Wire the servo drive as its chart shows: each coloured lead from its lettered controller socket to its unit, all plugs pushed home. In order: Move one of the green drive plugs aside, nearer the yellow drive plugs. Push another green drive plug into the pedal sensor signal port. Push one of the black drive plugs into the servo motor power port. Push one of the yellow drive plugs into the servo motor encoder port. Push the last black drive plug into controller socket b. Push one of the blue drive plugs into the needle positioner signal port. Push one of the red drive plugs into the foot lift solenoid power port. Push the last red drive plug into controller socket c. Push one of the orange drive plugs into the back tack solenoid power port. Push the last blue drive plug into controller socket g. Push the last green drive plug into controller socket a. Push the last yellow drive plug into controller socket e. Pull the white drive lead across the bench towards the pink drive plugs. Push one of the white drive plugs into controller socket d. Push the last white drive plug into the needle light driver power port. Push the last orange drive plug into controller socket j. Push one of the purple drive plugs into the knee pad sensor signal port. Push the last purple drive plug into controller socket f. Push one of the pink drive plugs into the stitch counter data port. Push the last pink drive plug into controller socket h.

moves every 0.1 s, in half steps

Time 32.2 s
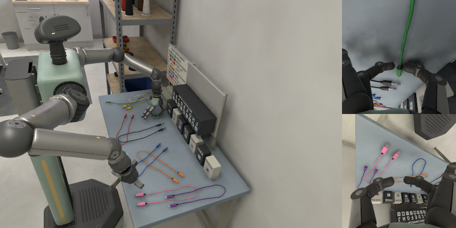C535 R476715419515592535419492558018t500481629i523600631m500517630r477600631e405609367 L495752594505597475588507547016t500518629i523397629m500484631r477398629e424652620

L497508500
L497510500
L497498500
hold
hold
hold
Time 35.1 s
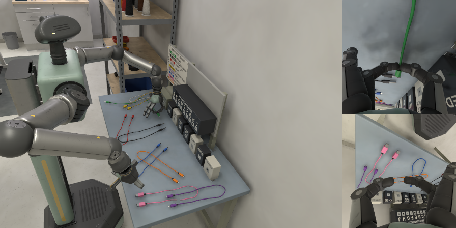C535 R476715419515592535419492558018t500481629i523600631m500517630r477600631e405609367 L495743593506597475586508551000t500511629i523410639m500493631r477408637e423649622

L494454498500474500500i500502501m500509495r500503502
L494472498500468500500t500494497i500505503m500510494r500507504
L493480495500464500500t500494496i500507504r500507504
L492482494499464502500t500493496i500507504m500511493r500506504
L489484495499464502500m500512492r500506503
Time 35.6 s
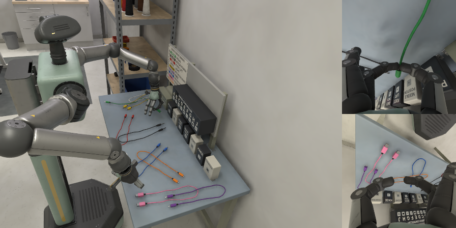C535 R476715419515592535419492558018t500481629i523600631m500517630r477600631e405609367 L494736592513597478565508575000t500511629i523416642m500494631r477414641e417647627

L487488493500464503500t500492495r500504502
L486492492502464501500i500501500m500513491r500502501
L484496491500464500500t500491495i500499499m500514491r500499499
L484498491499464502500t500491494m500515490r500499500
L484502491499464502500t500490494i500499500
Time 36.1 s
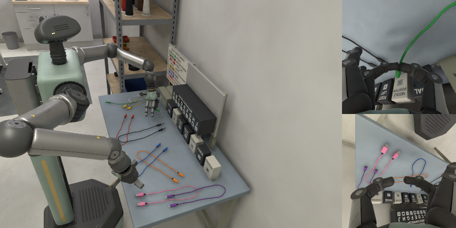C535 R476715419515592535419492558018t500481629i523600631m500517630r477600631e405609367 L491735590518597484536508593000t500511629i523417642m500494631r477417642e412649630

L487508493500462500500m500516489
L492512494500464500500m500517488r500501500e501508498
L498512496499464502500i500502501e506506495
L504514498499464502500t500492495i500501500m500513491r500501500
L508514503502464501500t500495497m500509494
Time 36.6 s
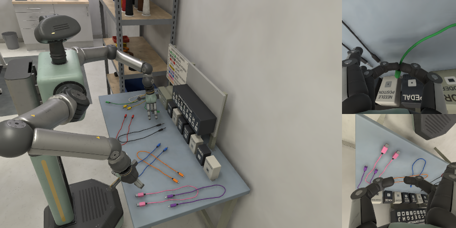C535 R476715419515592535419492558018t500481629i523600631m500517630r477600631e405609367 L490739589521597491501509600000t500510629i523418643m500494631r477418643e412652629

L509512504502462501500t500497498i500498499m500506496r500498499
L512510504500464500500i500495497r500495498
L511510505500464500500i500494497m500507496r500494497
L513508507500464500500t500496498m500508496
L511508505500466500500t500495497i500499500m500509495r500500499
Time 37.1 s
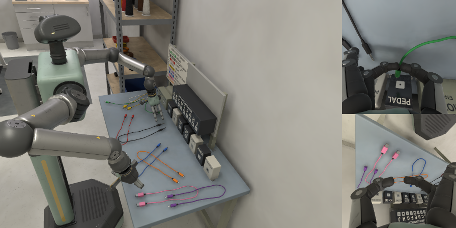C535 R476715419515592535419492558018t500481629i523600631m500517630r477600631e405609367 L494742590522597499467509594000t500511629i523412640m500493631r477412640e416655626

L517514510500474500500i500502501r500502501
L528520513500486500500t500494497i500504502m500510494r500504502
L522514511t500493496i500504502m500511493r500504503
L507504505i500505503r500505503
L499498502i500505503r500505503
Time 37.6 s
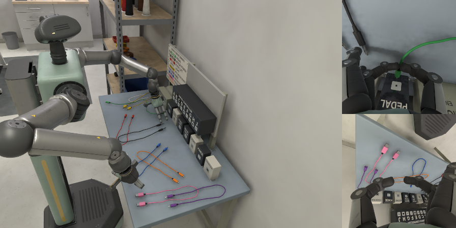C535 R476715419515592535419492558018t500481629i523600631m500517630r477600631e405609367 L499745592522598501458509590000t500511629i523416642m500493631r477417643e419657623

hold
Li500496498r500496498
Li500487492r500488493
L499500502r500487492
Li500487492r500488492
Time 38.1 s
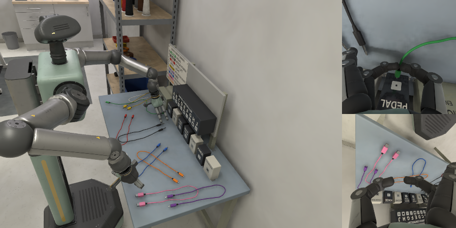C535 R476715419515592535419492558018t500481629i523600631m500517630r477600631e405609367 L499745593522597501458508590000t500511629i523410639m500493631r477410639e419657623

Li500488491r500490492
Li500490491r500491492
Li500493494r500492493
hold
hold
hold
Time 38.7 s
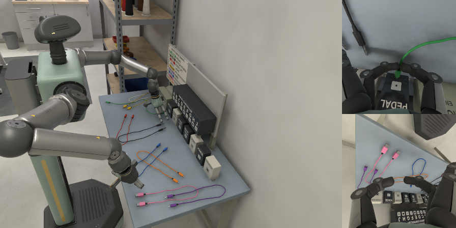C535 R476715419515592535419492558018t500481629i523600631m500517630r477600631e405609367 L499746592522597501458508590000t500511629i523396628m500493631r477397628e419657623

L499498502
L502496504498498499500
L505494503500498497500
L507496505502498497500
L507496505502498497500
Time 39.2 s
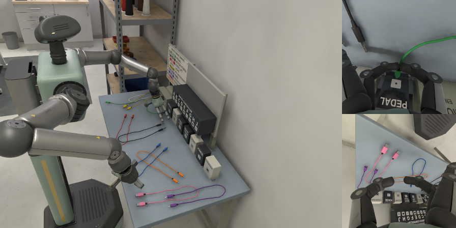C535 R476715419515592535419492558018t500481629i523600631m500517630r477600631e405609367 L501745593524597502457509590000t500511629i523396628m500493631r477397628e420657623

L508494506
L508494506500498497500
L507494505501498496500
L507496505
L507498505501498498500
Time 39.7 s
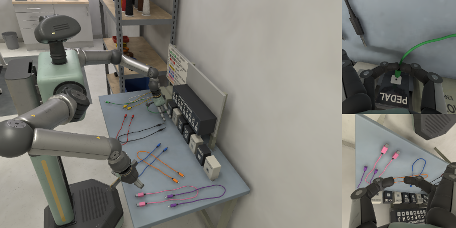C535 R476715419515592535419492558018t500481629i523600631m500517630r477600631e405609367 L504744595526597503456509589000t500511629i523396628m500493631r477397628e420657622

L505498503
L505498503
L507498505
L507498505
L505498503
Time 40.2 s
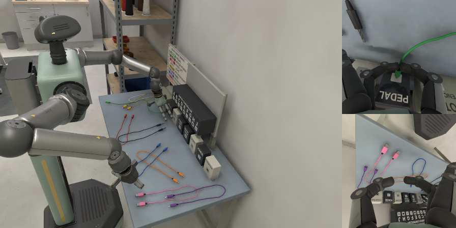C535 R476715419515592535419492558018t500481629i523600631m500517630r477600631e405609367 L506744596526597503455509589000t500511629i523396628m500493631r477397628e421657621

L505498503
L505498503
L507498505
L508498506
L511498505
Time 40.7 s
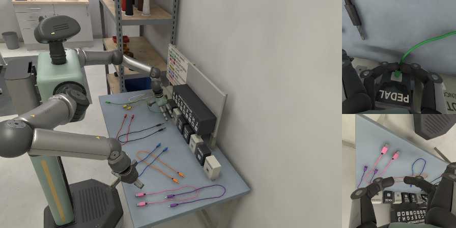C535 R476715419515592535419492558018t500481629i523600631m500517630r477600631e405609367 L507744596526597503455509589000t500511629i523396628m500493631r477397628e423657620

L511498505
L513496507
L516496509
L517496510
L519496511
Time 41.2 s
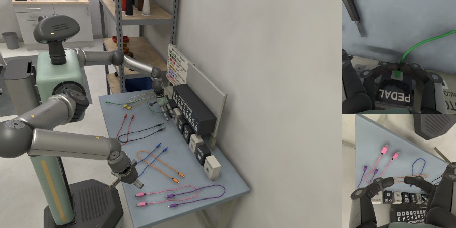C535 R475715419515592535419492558018t500481629i523600631m500517630r477600631e405609367 L509744597525597503456509589000t500511629i523396628m500493631r477397628e424657619

L517498510
L520496510
L522496511
L526496511m500508495
L528496513
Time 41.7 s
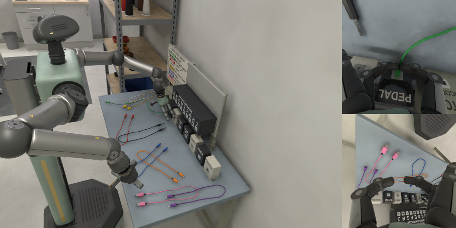C535 R475715419516592535419492557018t500481629i523600631m500517630r477600631e406609367 L510744597525597503457508590001t500511629i523396628m500493631r477396628e425657618

L500502503500500500500
Lt500495497r500501501
Lt500495497
hold
L503498502
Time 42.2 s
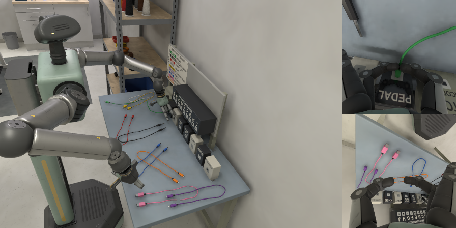C535 R476715419515592535419492558018t500481629i523600631m500517630r477600631e406609367 L510745597525597503457508590001t500511628i523396628m500492631r477397628e425657618

hold
Lt500500501i500501501m500498500r500501501
Lt500504501m500493500
Lt500509501m500489499
Lt500511501m500488499
Lt500510501m500494500r500501501
